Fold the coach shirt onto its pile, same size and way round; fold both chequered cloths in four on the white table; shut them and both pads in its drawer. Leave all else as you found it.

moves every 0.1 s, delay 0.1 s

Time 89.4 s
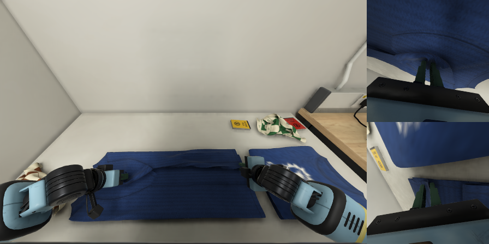C542 R566630317500579562500562421012e627599237 L441627304521586547403524499011e366587235 E500542

L500500500500500500506
hold
L500500500
R500500500500500500507 L500500500500500500510
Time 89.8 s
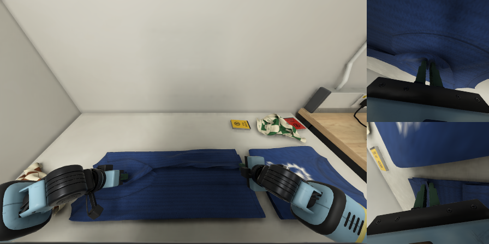C542 R566630317500578562500562422008e627599237 L441627304521586547403524499010e366587235 E500542

hold
hold
hold
R500498498499500500503 L500499497499501500504
R500495495 L500499491497501500500
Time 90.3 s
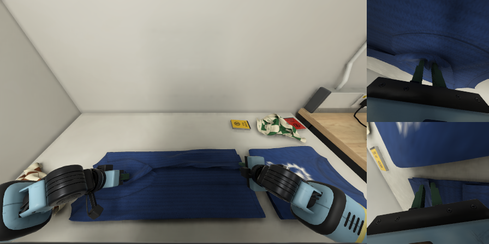C542 R566630317500579562500562421018e627599238 L441627304521586546403524499024e366587235 E500542

R500491493498500500500 L501498484494501499500
R501489491497500500500 L501498479492502499500
R501486491496500500503 L500495481492502500500
R501484492494499500500 L500492488494502501500
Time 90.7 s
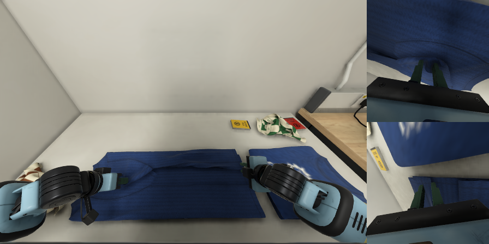C542 R566627314499580560500560420018e628597238 L441626298522589539403525499024e364584234 E500542

R501486495494499500500 L500493496496501500500
hold
hold
hold
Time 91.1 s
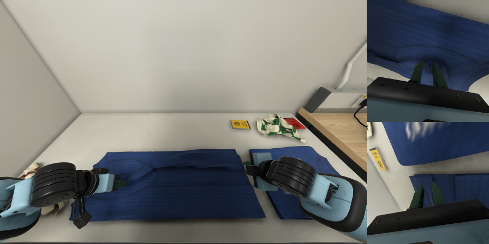C542 R566622312499584554501554416021e629595241 L441624295523592533403524499024e364583235 E500542

L500499500
R500500500
R500498500499501500503 L499498501500500501500
R501495499498503501500 L499495502499500502500
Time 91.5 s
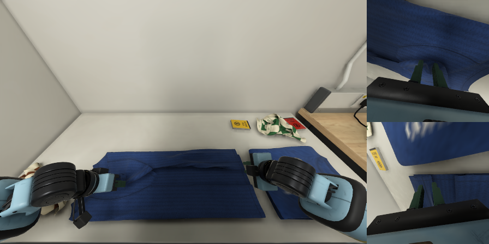C542 R566622312499584554501554416021e628595241 L441623295523592533403524499024e364583235 E500542

R501491499496505502505 L498491504497501502506
R502488498493507503500 L497488506495501503500
R503485498491509504507 L495484508494500504511
R503482497490511505500 L495481510493501505500
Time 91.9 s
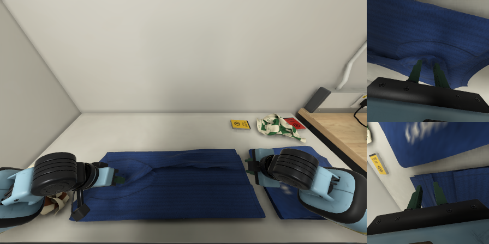C542 R567617311500588547492547412035e627595244 L440619297519594528402520499036e365583239 E500542

R503481496490512505504e497492520 L494480511492501505504
R503482496491513505500e501485519 L495482510493501504500
R504486497492514504500e503484516 L495487509495501503500
R504492497494515503500e503487511 L495493509496500503500
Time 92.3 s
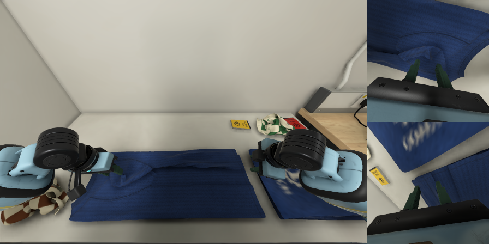C542 R568610310501594535472534410040e626592252 L438611301514597519401514499040e369584249 E500542

R505495497496516503500e504488507 L495496509497500502500
R505495497496517503500e505488506 L495497510498500502500e501493509
R505496497496516503500e504487506 L495497510498500502500e499490508
R504496497496516503500e504487505 L495496510498500502500e500491508
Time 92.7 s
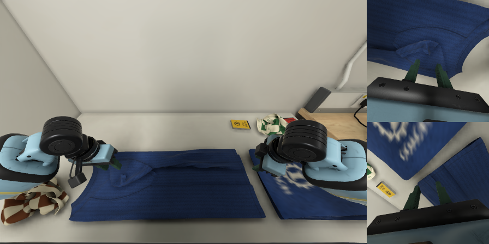C542 R570607308504596528449526418040e627587256 L436609305510598514401511499040e371582254 E500542

R504495497496516503500e504487505 L495497509498500502500e500493507
R504495497496516503500e504487505 L495497509498500501500e500492507
R505496498496517503500e505487504 L494497509498500501500e500492507
R505495498496517503500e505486503 L494497509498500502500e501492508
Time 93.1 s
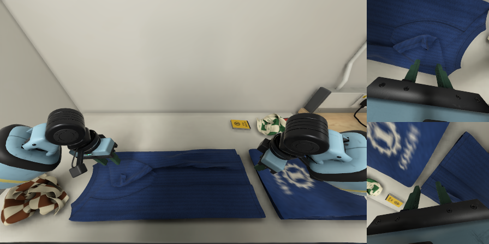C542 R572605307506598520427518434040e630579258 L433607310508599511400508499040e371577258 E500542

R504495497496516503500e504486503 L495496509498500502500e502492508
R504495497497516502500e504486502 L495496509498500502500e502492508
R504496497497516502500e505486501 L495497509497500502500e502493508
R503495497496517503500e505486501 L495497510e502492508
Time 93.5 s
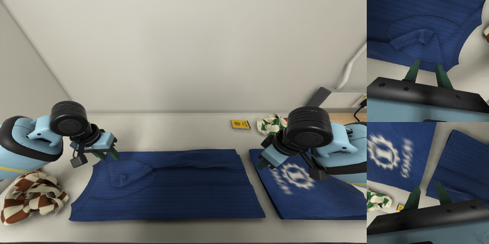C542 R574603306506599514414513450040e631575259 L431606313505600508400505499040e371575261 E500542

R504495497496516503500e505486500 L496497510498500501500e502492507
R504495497496516503500e505486499 L495497509498500502500e502492507
R504495497496517503500e505486498 L495496509498500502500e503492508
R503496497496517503500e505486498 L495497509498500502500e503492508
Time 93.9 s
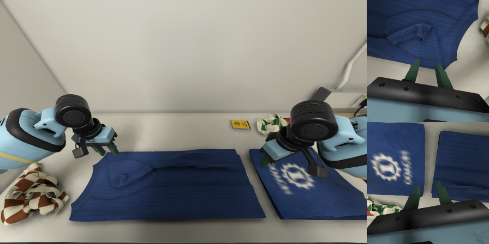C542 R575601305504600507404506472040e633569259 L429605317503600504400503499040e372572264 E500542

R503496498496515503500e505486498 L495497509498500502500e503492507
R503496498497513503500e505487497 L495497508498500501500e502493506
R502496498498511502500e504490498 L497497506498500501500e501493505
R501497498498508501500 L498499504e500493503
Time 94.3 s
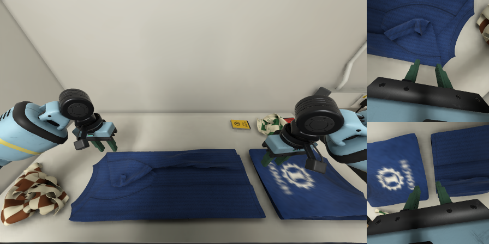C542 R576599303501600501400501495040e636562258 L427603321500600501400500499040e373568267 E500542

R501498499499505501500 L498499503e500494502
hold
hold
hold
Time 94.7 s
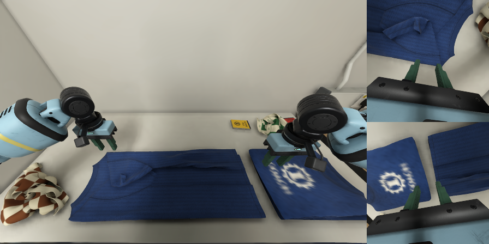C542 R577598303500600500400500500040e636562258 L426603322500600500400500499040e373566268 E500542

hold
B500498500
B500496500
B500492500
B500489500
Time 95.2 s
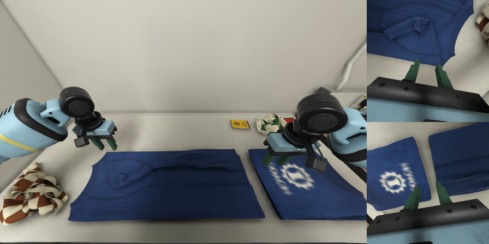C542 R577598303500600500400500499040e636562258 L427603322500600500400500499040e373566268 E500542

B500485500
B500482500
B500479500
B499477501
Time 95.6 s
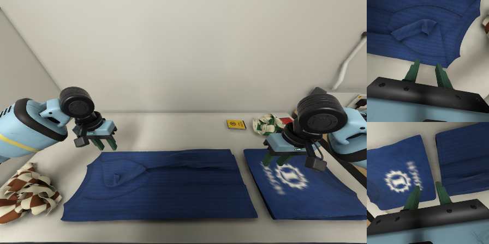C542 R577598303500600500400500499040e635562258 L427603322500600500400500499040e372566268 E500542

B499474501
B500472500
B500469500
B500468500
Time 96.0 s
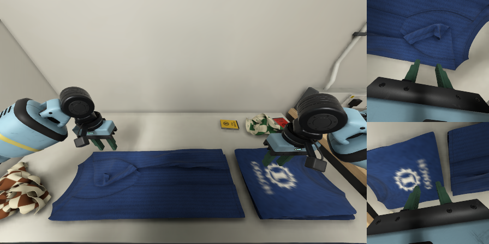C542 R577598303500600500400500499040e634562258 L427603322500600500400500499040e372566268 E500542

B499466500
B499464500
B500462501
B500462501
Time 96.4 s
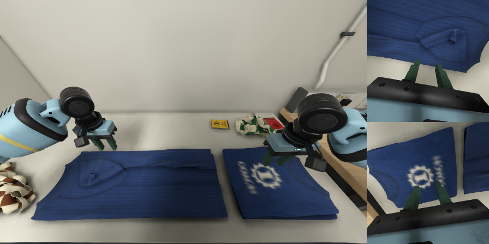C542 R577598303500600500400500499040e634562258 L427603322500600500400500499040e371566268 E500542

B500461500
L500500500 B499461500
B499461501
B499460501
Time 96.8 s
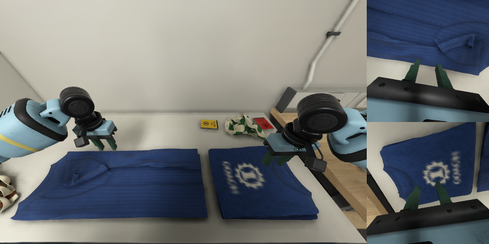C542 R577598303500600500400500499040e634562258 L427603322500600500400500499040e371566268 E500542

B500461500
B500461500
B500462500
B499463501
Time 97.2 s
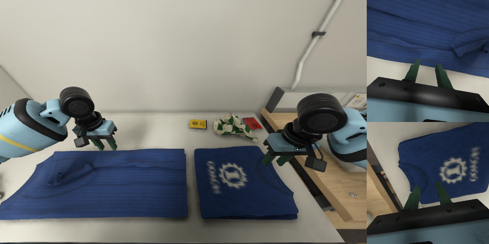C542 R577598303500600500400500499040e634562258 L427603322500600500400500499040e371566268 E500542

B499465501
B500467500
B500468500
B500470500
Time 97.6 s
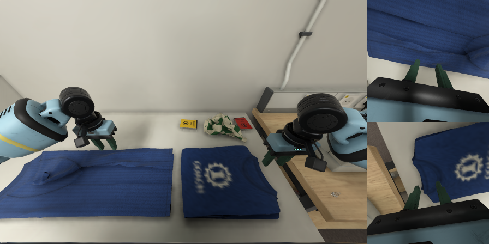C542 R577598303500600500400500499040e636562258 L427603322500600500400500499040e373566268 E500542

B499472500
B499475500
B500478501
B500481501
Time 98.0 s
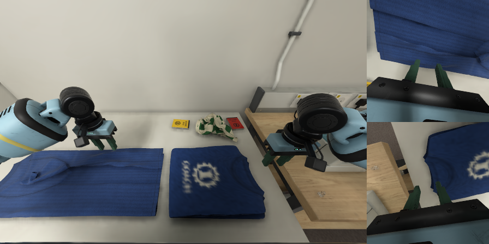C542 R577598303500600500400500499040e634562258 L426603322500600501400500499040e372566268 E500542

B500484500
B500487500
B500490500
B500493500
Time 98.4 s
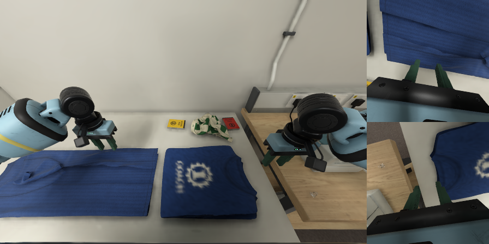C542 R577598303500600500400500499040e635562258 L426603322500600501400500499040e372566268 E500542

hold
hold
hold
R493500498 L501501500
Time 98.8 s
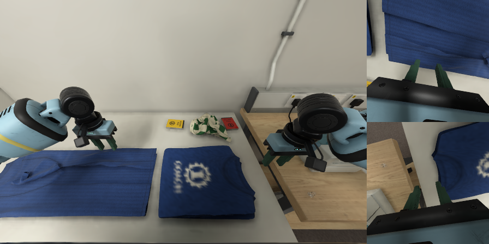C542 R577598303500600500400500499040e636562258 L427603322500600500400500499040e373566268 E500542

R486502496 L505502501
R478503495 L507503502
R470503493e487502520 L508504503
R462503491e483498526 L510505504
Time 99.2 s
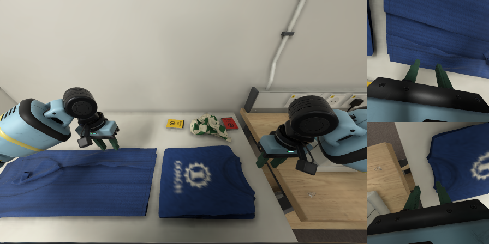C542 R569599302500600500400500499040e633563261 L428604322500600500400500499040e374567269 E500542

R457504490e479494530 L512506504
R455505489500500500500e474497532 L513506504
R455504489e471494533 L514506504
R454505488e467497533 L514507504
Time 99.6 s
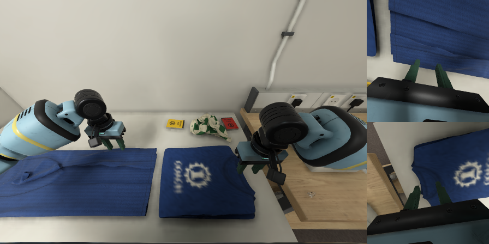C542 R548601297500600500400500500040e621561277 L435607324500600500400500499040e378569273 E500542

R454505488e464495532 L513506504
R455504489e462493529 L512505505
R454504490e458496527 L513506504500501500500
R455505489500500500500 L513506504
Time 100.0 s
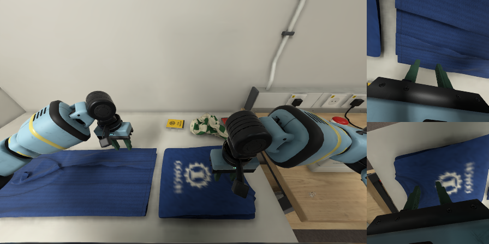C542 R531603292500600500400500500040e609559288 L440609326500600500400500499040e381570276 E500542

R455505489 L513506504
R454505489 L513506504
R454505489e452501515 L513506504
R454505489e453489513 L513506504
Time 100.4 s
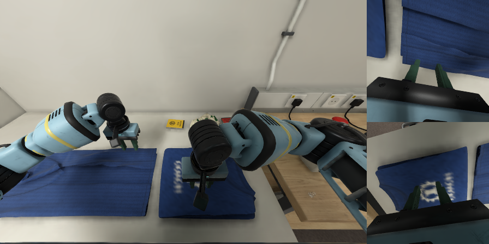C542 R508605287501600499400501500040e583561298 L446612328500600500400500499040e387573279 E500542

R455504490e454488510 L513506504
R455504489 L513506504
R454505488 L513507504
R455505489 L513505504
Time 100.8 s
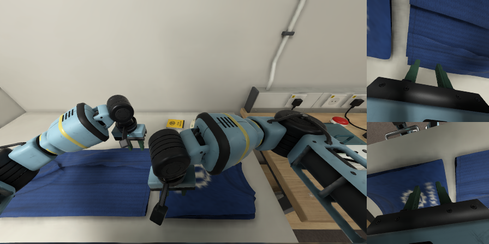C542 R491607282501600499400501500040e568558301 L451614329500600500400500500040e390574282 E500542

R456506490 L513506504
R462510494501500501500 L512507502
R469514497 L510508501
R472517499 L509509500
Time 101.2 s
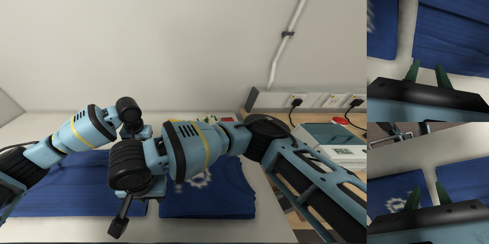C542 R474611279500600500400500500040e549560300 L456617330500600500400500499040e395575284 E500542

R473517499 L509509500
R476516499 L508509500
R481516499 L507509500
R489517500e490504495 L504511500
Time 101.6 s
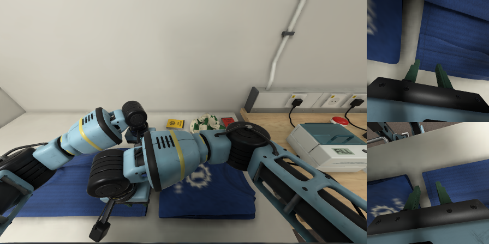C542 R463618278500600500400500500040e538564296 L460621330500600500400500499040e397577285 E500542

R496517500e497506497 L501512500
R499517500e501513497 L500513500
R500517499e501516497 L500513499
R501514501 L500510500
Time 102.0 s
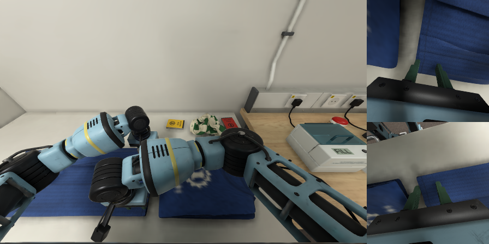C542 R461626278500600500400500500040e536568294 L460626330500600500400500499040e398580284 E500542

R500513501 L500509500
R500510500 L500507500
R500507499 L500506500
R500503500
